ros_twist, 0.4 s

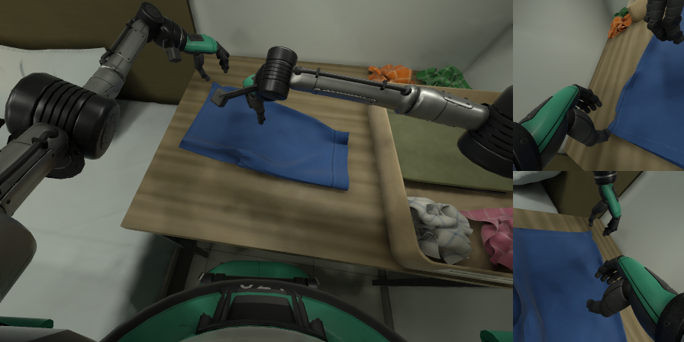R 547 22 859, 10 -7 -99, 92 37 7, 47, tips 15 16 125, 21 78 126, 4 78 125, -13 78 122, -28 81 109. L 729 162 848, 18 -12 -98, -48 85 -19, 48, tips 14 -15 124, 21 -78 125, 4 -78 125, -12 -79 122, -28 -81 109. Base. Head 2 52. Camera 137 3 1254, 49 3 -87, 4 -100 -1

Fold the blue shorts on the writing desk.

right_twist: {linear: {x: -0.033, y: 0.094, z: -0.004}, angular: {x: -0.16, y: 0.04, z: 0.67}}
right_gripper: {position: 0.050}
right_thumb: {thumb_x: 0.000, thumb_y: 0.000, thumb_z: 0.000}
right_index: {index_x: 0.000, index_y: 0.000, index_z: 0.000}
right_middle: {middle_x: 0.000, middle_y: 0.002, middle_z: 0.000}
right_ring: {ring_x: 0.000, ring_y: 0.000, ring_z: 0.000}
right_little: {little_x: 0.000, little_y: 0.003, little_z: 0.000}
left_twist: {linear: {x: -0.030, y: 0.006, z: 0.002}, angular: {x: 0.07, y: -0.06, z: -0.37}}
left_gripper: {position: 0.050}
left_thumb: {thumb_x: 0.001, thumb_y: 0.002, thumb_z: 0.000}
left_index: {index_x: 0.000, index_y: -0.002, index_z: 0.000}
left_middle: {middle_x: 0.000, middle_y: -0.002, middle_z: 0.000}
left_ring: {ring_x: 0.000, ring_y: -0.002, ring_z: 0.000}
left_little: {little_x: 0.000, little_y: 0.000, little_z: 0.000}
cmd_vel: {linear: {x: 0.000, y: 0.000}, angular: {z: 0.000}}
head: {pan: 0.00, tilt: 0.00}
